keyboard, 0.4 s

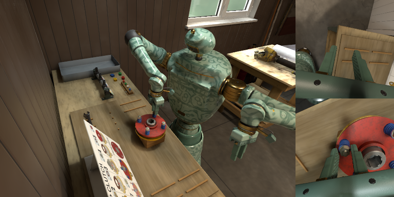R 76 666 752, 1 100 0, 35 0 -94, 25. L 405 612 427, -10 94 -33, -88 -24 -42, 32. Base. Camera 832, 3 61 79, 100 -5 0

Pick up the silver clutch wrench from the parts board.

R> r5 z3
